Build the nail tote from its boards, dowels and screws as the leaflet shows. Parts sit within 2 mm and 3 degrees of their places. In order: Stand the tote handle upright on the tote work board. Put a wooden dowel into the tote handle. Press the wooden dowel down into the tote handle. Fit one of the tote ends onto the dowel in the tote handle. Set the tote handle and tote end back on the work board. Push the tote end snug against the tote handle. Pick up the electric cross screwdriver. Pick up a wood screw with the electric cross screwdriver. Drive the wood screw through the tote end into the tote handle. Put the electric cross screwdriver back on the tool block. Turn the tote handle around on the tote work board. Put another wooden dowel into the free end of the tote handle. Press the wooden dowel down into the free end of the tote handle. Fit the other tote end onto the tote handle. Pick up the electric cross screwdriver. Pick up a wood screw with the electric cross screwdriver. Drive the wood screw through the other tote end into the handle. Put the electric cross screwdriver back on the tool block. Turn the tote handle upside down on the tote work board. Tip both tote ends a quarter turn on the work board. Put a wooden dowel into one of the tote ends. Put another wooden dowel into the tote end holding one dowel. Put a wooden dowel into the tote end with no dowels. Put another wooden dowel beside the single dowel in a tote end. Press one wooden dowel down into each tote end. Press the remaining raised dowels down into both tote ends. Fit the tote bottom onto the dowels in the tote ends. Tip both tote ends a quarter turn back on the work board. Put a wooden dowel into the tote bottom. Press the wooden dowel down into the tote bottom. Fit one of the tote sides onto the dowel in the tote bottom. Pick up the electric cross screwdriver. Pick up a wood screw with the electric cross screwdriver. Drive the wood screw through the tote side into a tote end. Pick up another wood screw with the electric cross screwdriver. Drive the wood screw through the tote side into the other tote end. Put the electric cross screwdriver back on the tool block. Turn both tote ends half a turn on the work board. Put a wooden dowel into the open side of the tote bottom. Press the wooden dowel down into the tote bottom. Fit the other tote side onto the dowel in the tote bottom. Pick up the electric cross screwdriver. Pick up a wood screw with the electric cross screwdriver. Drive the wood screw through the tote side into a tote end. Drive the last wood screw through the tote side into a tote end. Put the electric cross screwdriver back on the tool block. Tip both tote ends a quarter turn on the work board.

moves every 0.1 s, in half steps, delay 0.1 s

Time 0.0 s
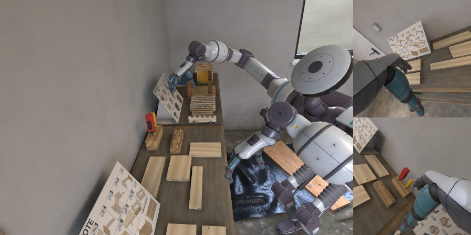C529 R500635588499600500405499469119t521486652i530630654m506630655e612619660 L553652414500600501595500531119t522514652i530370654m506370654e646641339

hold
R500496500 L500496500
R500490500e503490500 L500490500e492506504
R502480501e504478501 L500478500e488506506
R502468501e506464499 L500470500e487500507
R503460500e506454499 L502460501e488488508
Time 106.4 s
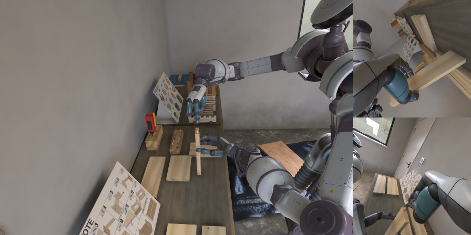C529 R512633482490594467447467422000t529554600i526559654m508555593e586625614 L515672483401497511489495401048t521478653i529409655m505409654e589640343

hold
R500508500i500501500
hold
Ri500498500
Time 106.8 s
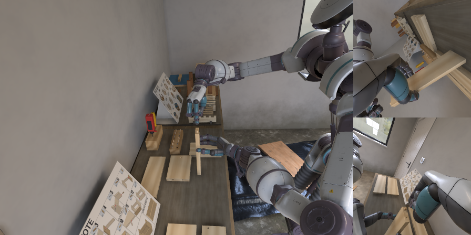C529 R512633481490594467447467422000t530554600i526560653m508555593e586626614 L515672483401497511489495401048t521478653i529409655m505409654e589640343

hold
hold
Ri500501500 L500506500
Ri500499500
Ri500501501
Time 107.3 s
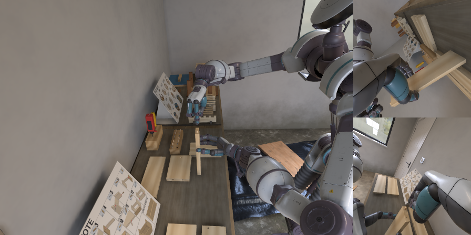C529 R513634482490594467446467422000t530554600i526559653m508555593e586626614 L515672483401497511489495401048t521478653i529409655m505409654e589640343

Ri500500501
hold
hold
Lt505461489i500526493m501513496
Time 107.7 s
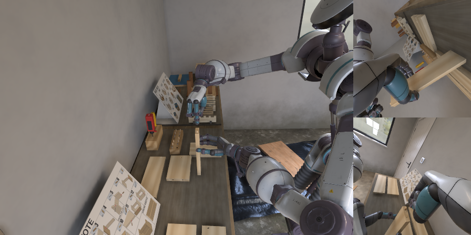C529 R513634482490594467446467422000t530554600i526559653m508555593e586626614 L515672483401497511489495401048t521478653i529409655m505409654e589640343

Ri500498500 Lt504467493i501522495m501511497
Lt504474495i501517496m501509497
Ri500499500 Lt503479497i501514497m500507498
Ri500502501 L501506498t503481497i500512498m500506498
Ri500501500 Lt502483498i500511498m500505499
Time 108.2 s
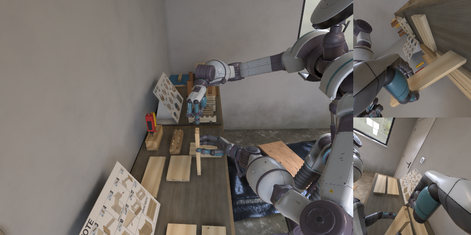C529 R513634482490594467446467422000t530554600i526559653m508555593e586626614 L515672483401497511489495401049t521479653i530409655m505409654e589640343

Lt502484498i500510498
L500500500500500500500t502485498i500509498m501504499
Ri500501501
Li500510498
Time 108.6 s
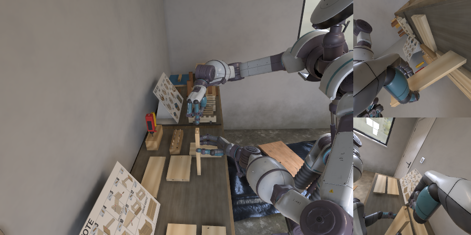C529 R512634482490594467446467422000t529554600i526559653m508555593e586626614 L515672483401497511489496401050t522479654i530409655m505409654e589640343

Ri500501500
L500500500
Ri500499500
Ri499500500
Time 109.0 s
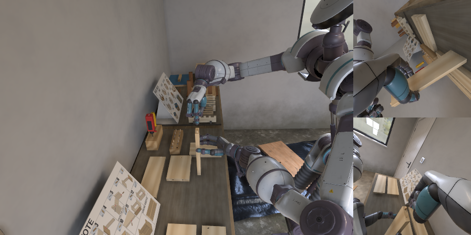C529 R512634482490594467446467422000t530554600i526560653m508555593e586626614 L515672483401497511489496401050t522479654i530409654m506409654e589640343

Ri500499500
Ri500499500
Lt500492499i500505499m500502499
Lt499500500i500501500m500501500
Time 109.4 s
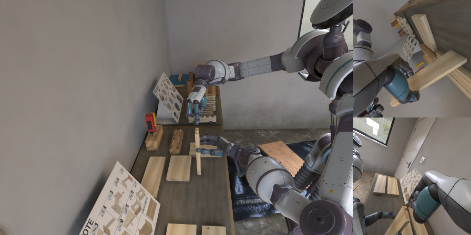C529 R512634482490594467446467422000t530554600i526560654m508555593e586626614 L515672483401497511489495401050t522479654i530409654m506409654e589640343

Lt500501500i500499500m500499500
hold
Lt500501500i500499500m500499500
Li500499500m500498500
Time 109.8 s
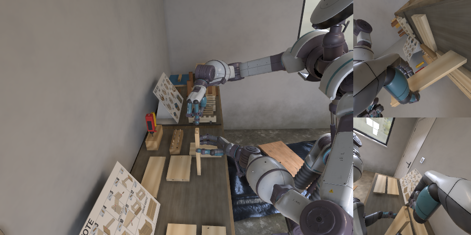C529 R512634482490594467446467422000t530554600i526559654m508555593e586626614 L515672483401497511489495401053t522481654i531407655m506408654e589640343

Lt500505500i500495500m500495500
Lt500507500i500491500m500491500
Lt499508499i499489500m500489500
Lt499509500i499489500m500488500
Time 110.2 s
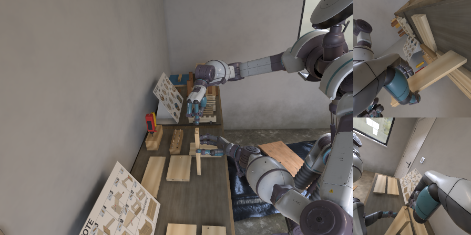C529 R512634482490594467446467422000t530554600i526559654m508555593e586626614 L515672483401497511489495401065t522486654i531400655m506401654e589640343

Lt500508500i499491500m500490500
Lt500505500i500494500
hold
hold
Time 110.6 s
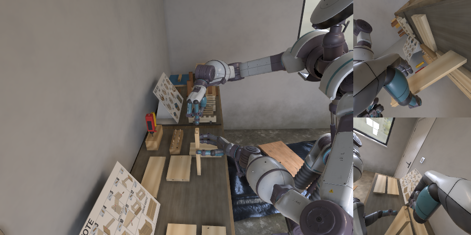C529 R512634482490594467446467422000t530554600i526559654m508555593e586626614 L515672483401497511489495401084t522495653i530390655m506390654e589640343

L503502500
L506506499
L513508497
R500500500 L521506496
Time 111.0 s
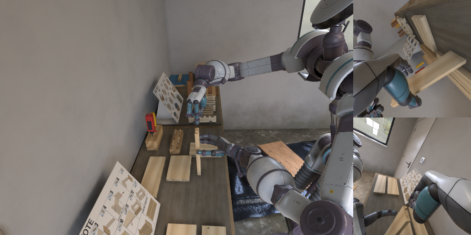C529 R512634482490594467446467422000t530554600i526559654m508555593e586626614 L515673483401497511489495401085t522495653i530389655m506389654e589640343

L535502495
L548502495
L556502494
L562502493e520502488
